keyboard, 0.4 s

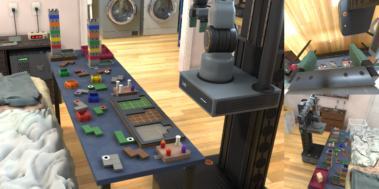R 297 434 1777, 0 100 0, 34 0 -94, 94. Base. Camera 707, 1 42 91, 100 -3 0

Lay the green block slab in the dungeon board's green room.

> f41
